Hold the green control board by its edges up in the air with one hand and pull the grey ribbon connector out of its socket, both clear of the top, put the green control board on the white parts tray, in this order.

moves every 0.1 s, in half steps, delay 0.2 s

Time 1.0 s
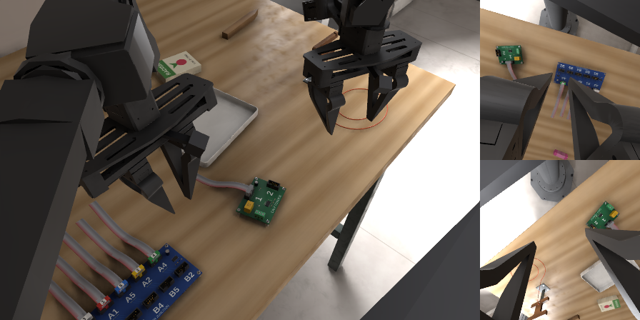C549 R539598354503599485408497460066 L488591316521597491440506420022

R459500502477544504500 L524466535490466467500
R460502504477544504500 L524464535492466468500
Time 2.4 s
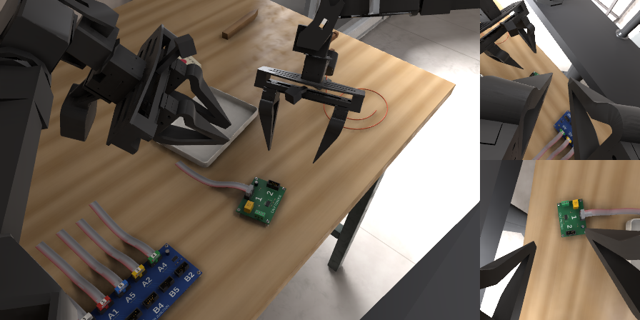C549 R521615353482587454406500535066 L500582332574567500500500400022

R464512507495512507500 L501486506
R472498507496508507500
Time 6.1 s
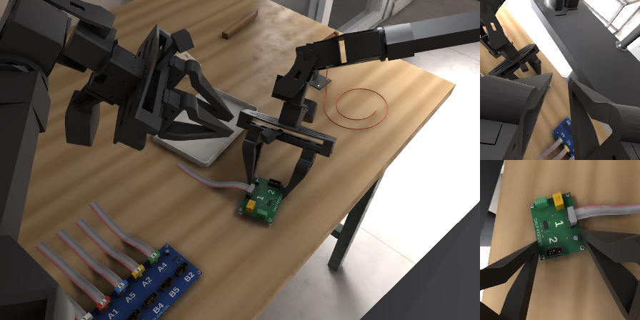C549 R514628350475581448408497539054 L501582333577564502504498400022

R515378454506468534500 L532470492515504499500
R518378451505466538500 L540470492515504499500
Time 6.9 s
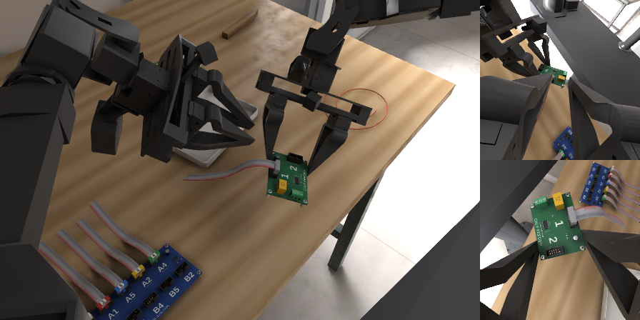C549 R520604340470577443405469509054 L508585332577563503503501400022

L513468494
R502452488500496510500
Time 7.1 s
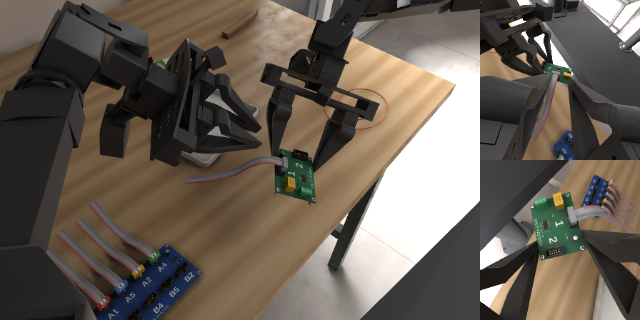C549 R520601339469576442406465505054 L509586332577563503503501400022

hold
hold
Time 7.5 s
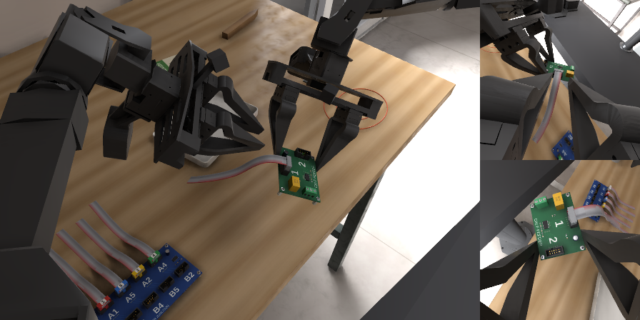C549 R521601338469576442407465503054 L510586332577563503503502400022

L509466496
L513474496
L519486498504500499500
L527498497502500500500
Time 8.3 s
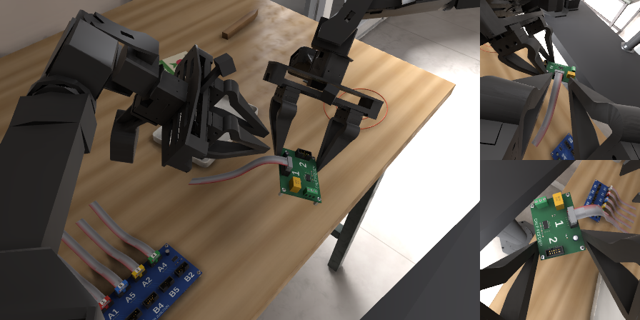C549 R521601338470576442406465503054 L513588332577564503503501400022

L539520499
L531514500500500500500
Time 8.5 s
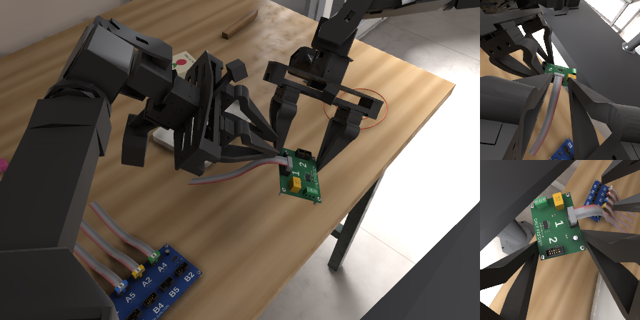C549 R521601338470576442406465503054 L516591332577564502504499400022

L524508501
L518502500
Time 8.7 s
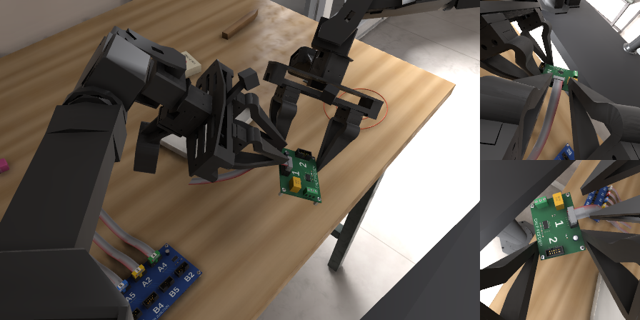C549 R521601338470576442406465503054 L518594332576565502504498400022

L512498500502502498500
L510494500
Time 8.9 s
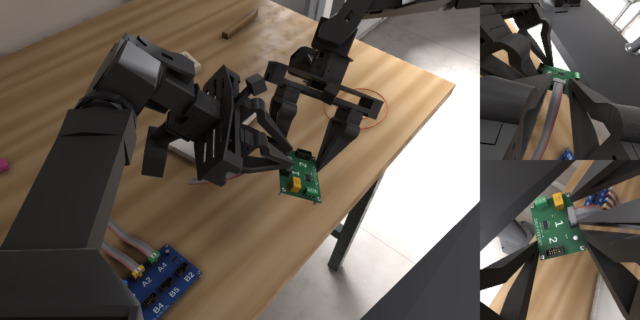C549 R521601338470576442406465503054 L520595332576565502504498400022

hold
hold
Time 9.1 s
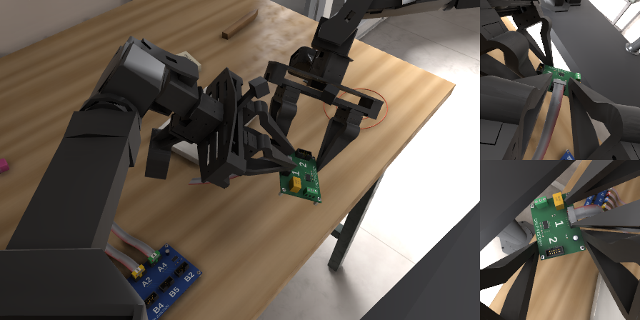C549 R521600338470576442406465503054 L520596332576565502504498400022

hold
L508490500504502499496
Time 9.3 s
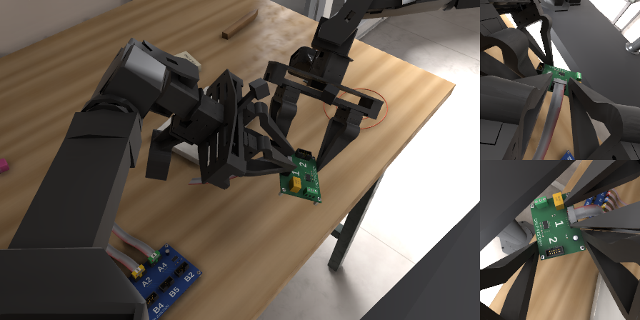C549 R521600338470576442406465503054 L520596332576565502504498400022

L506492499
hold
L506494499504502501500
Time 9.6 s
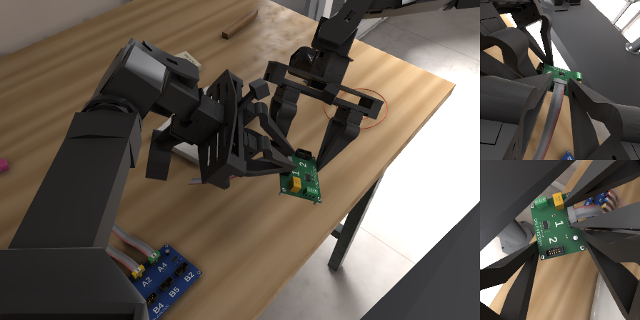C549 R521600338470576442406465503054 L520596332576565502504498400018

L506494499
L507494497
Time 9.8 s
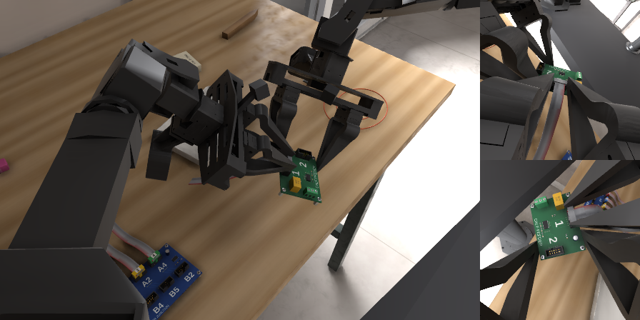C549 R521600338470576442406465503054 L520596332576565502504498400018

L507494497
hold
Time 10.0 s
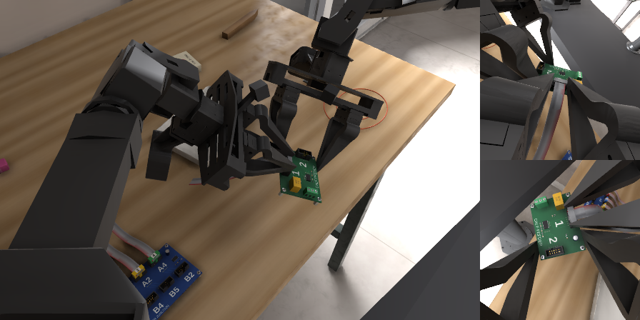C549 R521600338470576442406465503054 L520597332576565502504498400018

hold
L504490499504502501482
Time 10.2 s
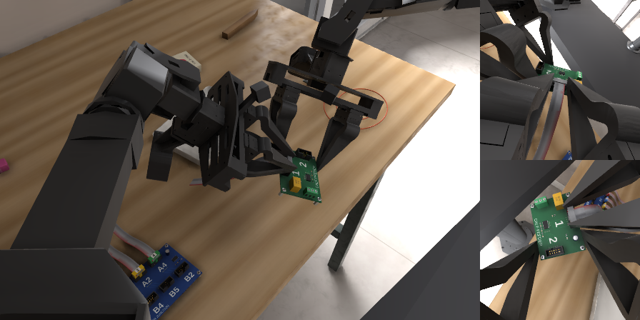C549 R521601338470576442406465503054 L520597332576565502503499400018

hold
hold
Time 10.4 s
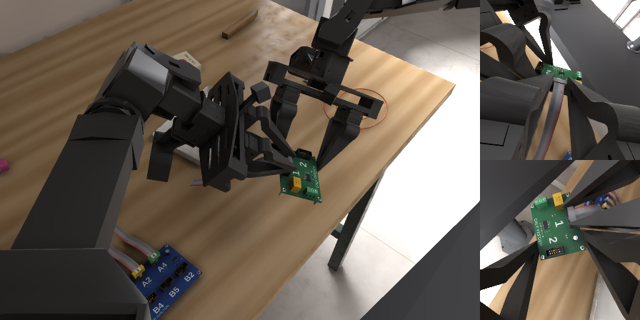C549 R521601338470576442406465503054 L520597332576565502503499400017

hold
hold
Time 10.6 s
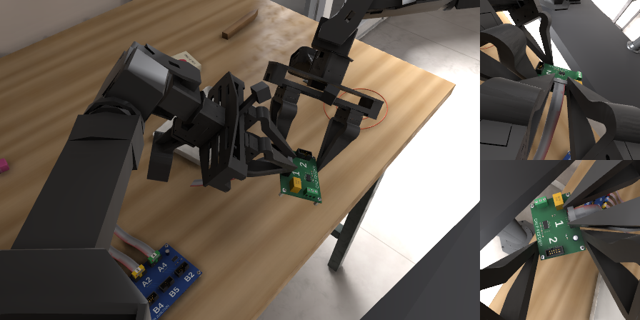C549 R521601338470576442406465503054 L520597332576565502503499400016

hold
R496464499498502508500 L506480499506502499500
R495474505501502506500 L508468500509502498500
R495486513501504504500 L512454500511502496500
R493498523502506500500 L516442499513502494500
R494504529504508501500 L522436500514502493500
R495510534504508499500 L527430499514502491500
R494516540507508497500 L531424498513504488500
R497520544507508495500 L538420495
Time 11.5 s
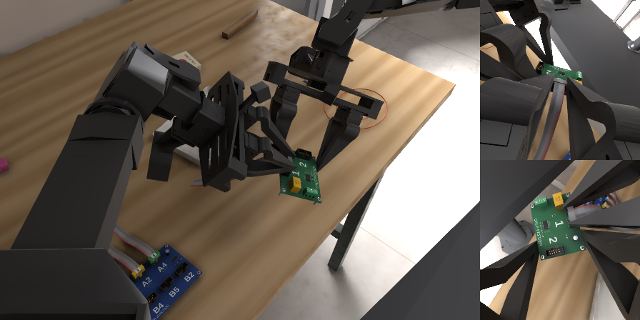C549 R521601338469576443407464503054 L520597333576565502504499400016

R497526548509508496500 L542416494513504486500
R497532555509510494500 L544412492515506487500
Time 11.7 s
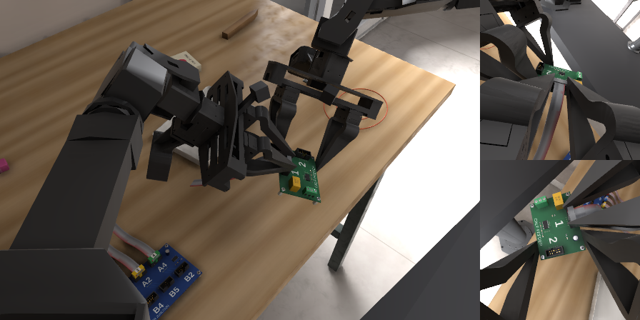C549 R521601338469576443407465503054 L520597333576565502504499400016

R497534556 L547412491515506487500
R495510544504508499500 L532430494
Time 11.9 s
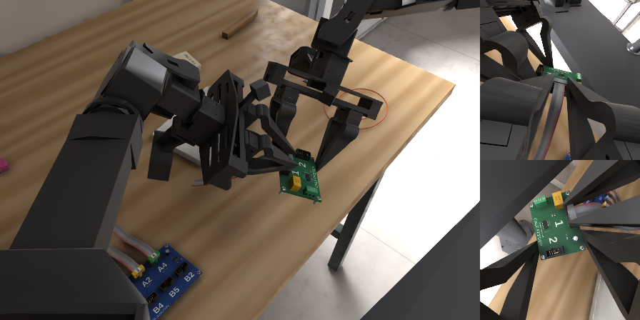C549 R521604340471578445406467503054 L522594332578562502503500400016

L515446499511502494500
hold
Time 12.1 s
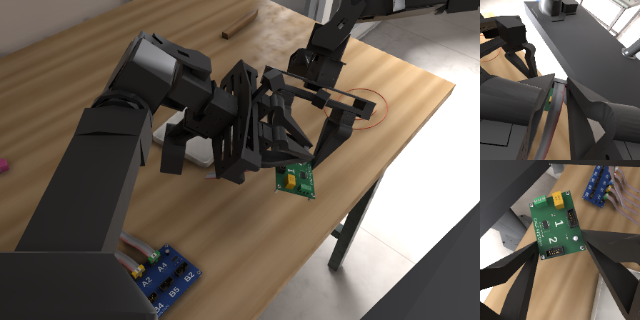C549 R521607345470580447405468505054 L526591332579561502502501400016

R498488502
hold
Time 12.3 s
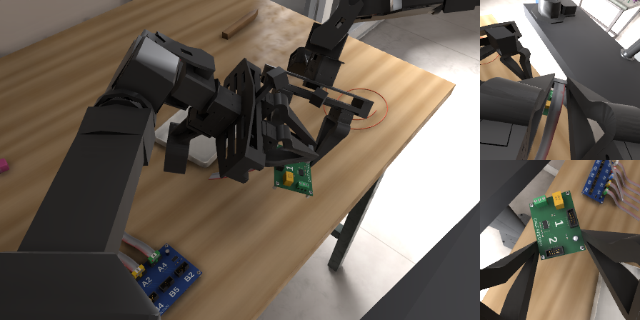C549 R521607346470580448405468505054 L526591332580560501501501400016

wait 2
R493484507499506504500 L498454502511500498500
R487482512499510504500 L487454504
R482478521498518502500 L473450505512498502500
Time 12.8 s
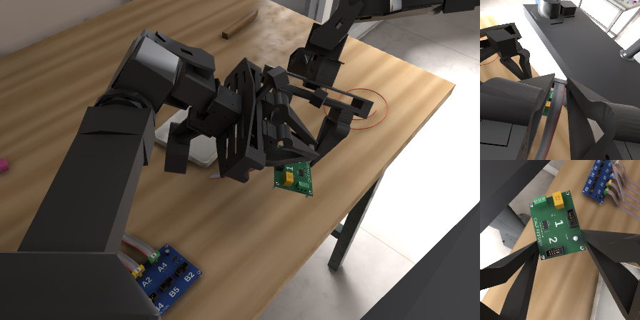C549 R521607346470580448405468505054 L526591331580560501501501400016

R475476532496524501500 L458450508
R468476547494534499500 L447456510511498506500
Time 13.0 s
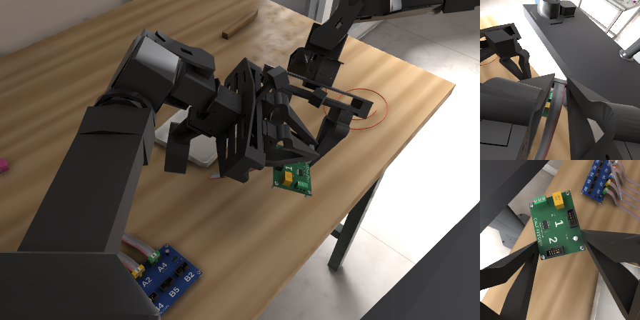C549 R520607346469580448405469507054 L526590331580560501501500400016

R462474558494540499500 L443466511509498508500
R459474563494546499500 L446482514506500511500
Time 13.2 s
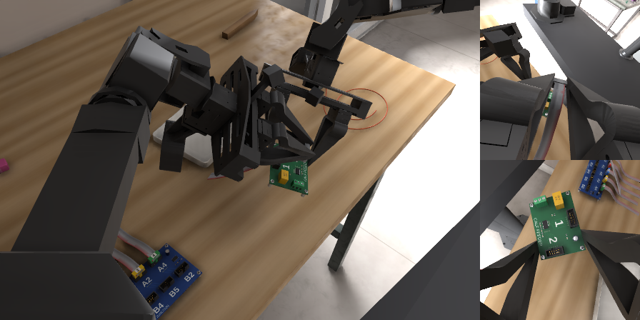C549 R519608347468580449405471514054 L523590332579561501501501400016

R459474565494548499500 L450500517505500515500
R459474565493548496500 L455518522504500519500
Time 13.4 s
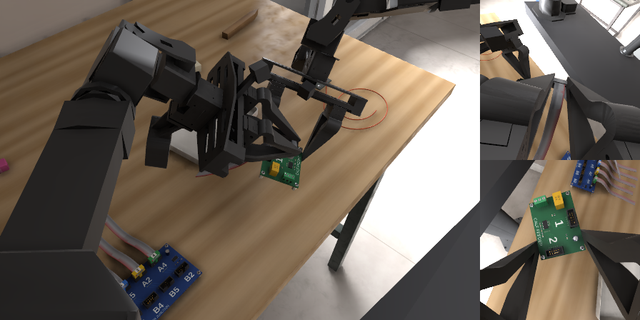C549 R517608351465580452407474525054 L518589332578563502501501400016

R457474563493548496500 L458530526504498523500
R459474565493548496500 L462532529503500525500
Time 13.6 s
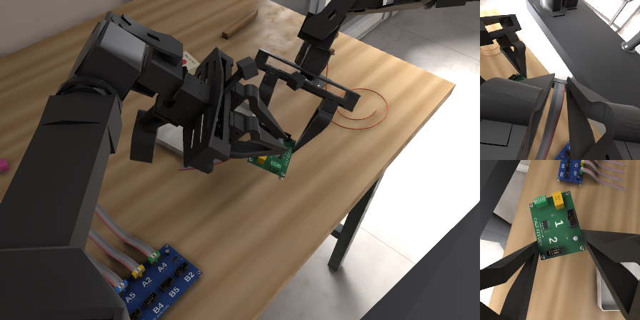C549 R514608356460580455410477537054 L515590333575566502501501400016

R459472565494548499500 L464532530505500525500
R461472566494548499500 L468532528505500525500
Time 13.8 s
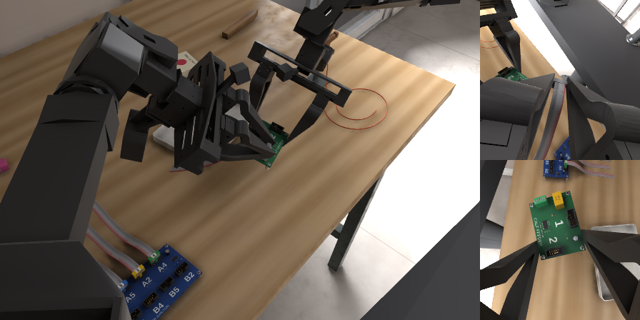C549 R512608360458581459415481549054 L512594334571571501501501400016

R461472566494548497500 L472532527505502525500
R461472566493548496500 L481534525506502524500
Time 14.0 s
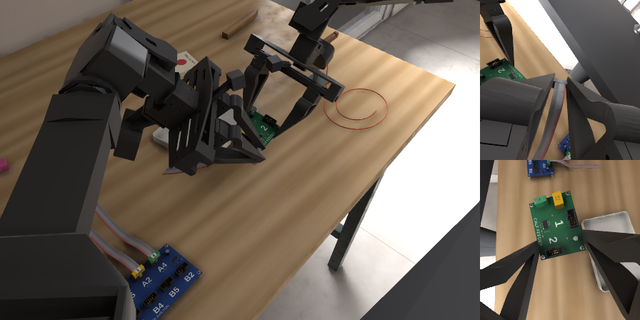C549 R509608365455581463422484560054 L509598336566575501500500400016

R462472568493548496500 L490534520506502522500
R464472568494548497500 L505534515504502519500
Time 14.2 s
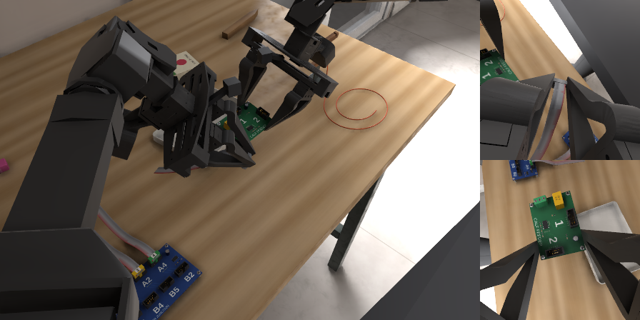C549 R507608369453582467430488571054 L506602338560580500500500400016

R465474566494548497500 L515536509505502517500
R465480564494546497500 L522538502503502515500
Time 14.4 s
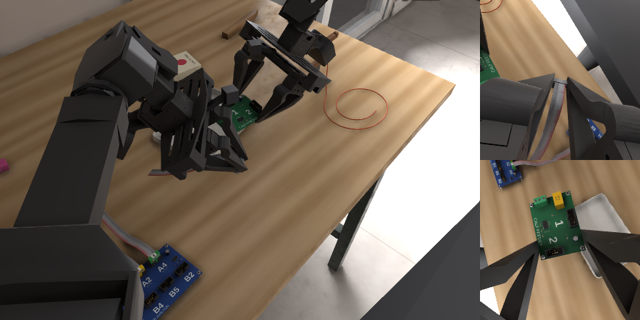C549 R504608373451582472440492579054 L505606339555583500500500400016

R465488564494544497500 L525542497502502513500
R467500565494542497500 L525544495500500512500
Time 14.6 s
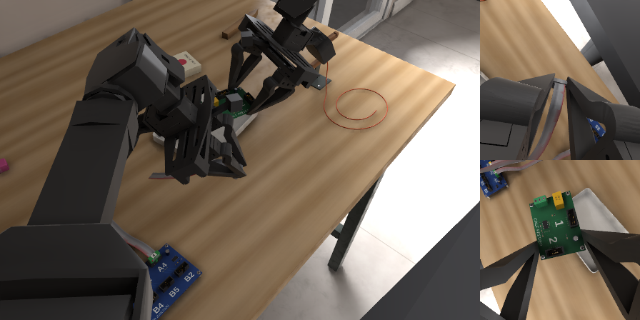C549 R502608378450583477451495587054 L505610339551586500499501400016

R467508565496540497500 L525542497500500512500
R470516557498534500500 L525536499502500511500
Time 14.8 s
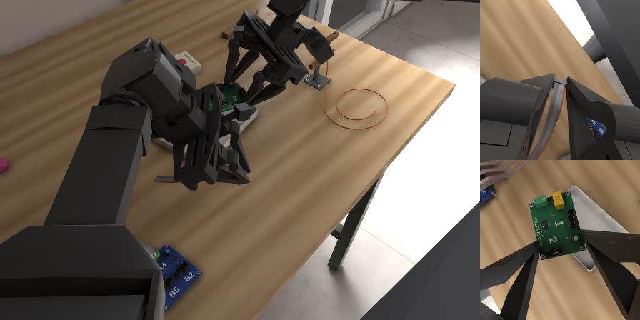C549 R500609382450584481461498592054 L507614339548587500499500400016

R474516550498528502500 L524530501502502511500
R478510539499522504500 L520522500
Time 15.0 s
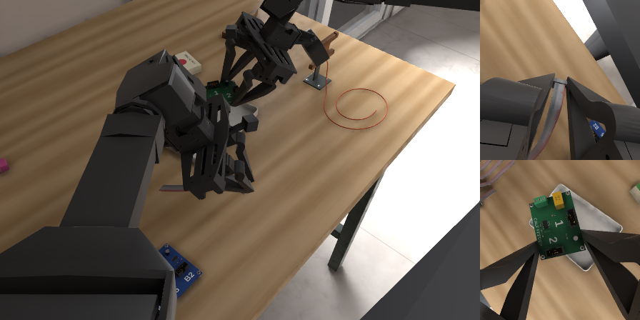C549 R498613386450586485472501596054 L508618339545589499499499400016

R482498531499516506500 L516514501503500507500
R485486524501510506500
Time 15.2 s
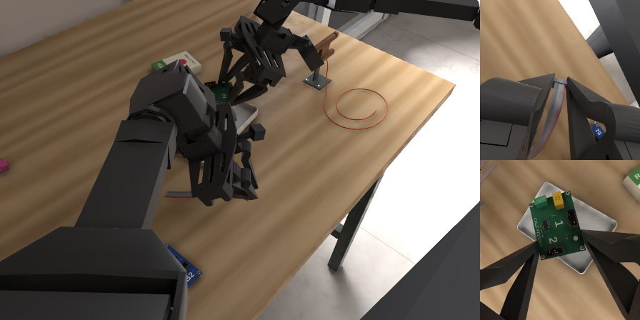C549 R496617389451586488479502598054 L510621339543590499499499400016

L508498502
hold
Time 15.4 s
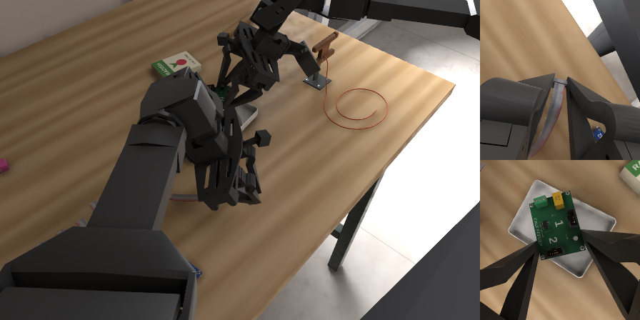C549 R495619391451587489482502598054 L511623338541591499499499400016

hold
R492472511502502509500 L512496502
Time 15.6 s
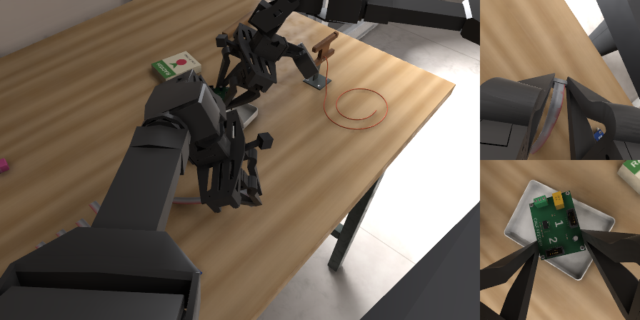C549 R495620392451587490483502599054 L511624339541591499499500400016

R492476511502502511500 L518502503502500498500
R494484511502502513500 L524512505
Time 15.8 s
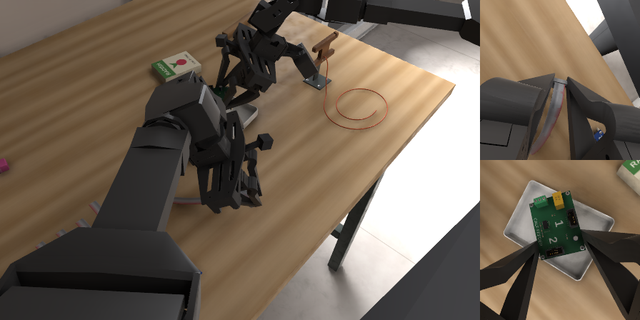C549 R495620392451587490483502599054 L511624338541591499499500400016

R496494509 L529520506
R498498512 L531524506
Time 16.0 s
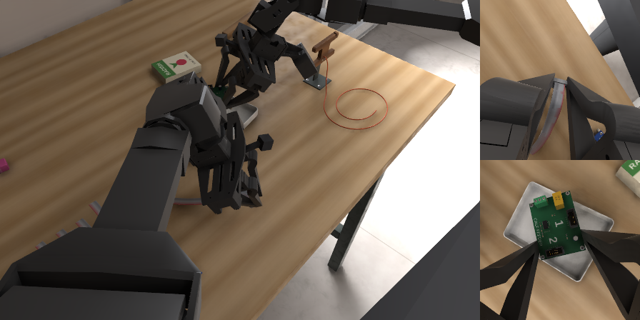C549 R495621392450586490484502599054 L511625339541591499499500400016

R496500511 L529526506
R496502511 L524522505
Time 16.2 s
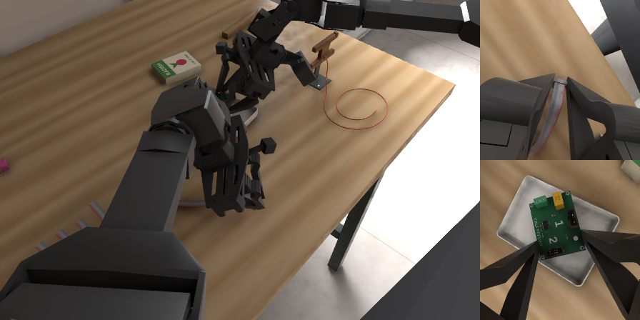C549 R495625392450586490483502599054 L513627339541591499499500400016

R496500509502502509500 L516516503
R494490509 L509508504
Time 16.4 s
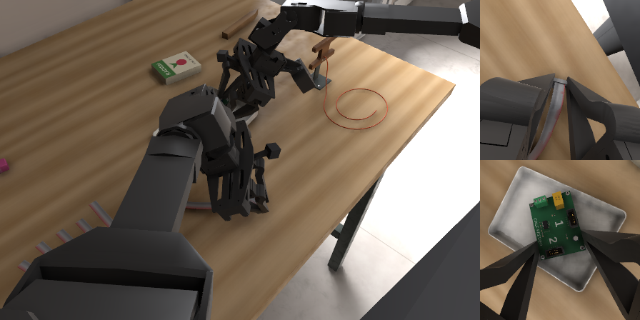C549 R495629392450586490483502599054 L515630339541591499499500400016

R494482509 L507502504504502499500
R496482507 L507498504
